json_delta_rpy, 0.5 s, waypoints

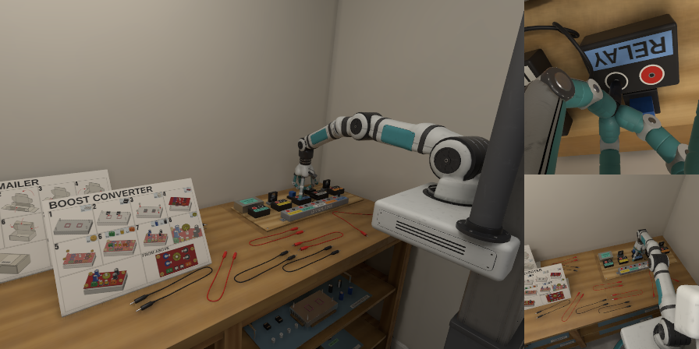R 801 -196 77, 9 -11 -99, 94 34 5, 2, tips 0 -8 132, 106 -35 135, 5 9 134, -7 6 134, -102 -33 138. Base. Camera -197 864 570, 76 -59 -28, -60 -80 4

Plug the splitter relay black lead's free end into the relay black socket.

{"arm": {"position": {"x": 1.2, "y": 1.6, "z": -18.0}, "rotation": {"roll": -0.1, "pitch": 0.1, "yaw": 0.0}, "grip": 0.00, "thumb": {"thumb_x": 0.0, "thumb_y": 13.0, "thumb_z": -10.4}, "index": {"index_x": -7.3, "index_y": 2.4, "index_z": 5.1}, "middle": {"middle_x": -8.0, "middle_y": -13.1, "middle_z": -12.0}, "ring": {"ring_x": 9.1, "ring_y": -9.4, "ring_z": -11.1}, "little": {"little_x": 5.7, "little_y": 1.6, "little_z": 3.1}}, "base": {"forward": -0.2, "left": 0.5, "turn_left": 0.0}}
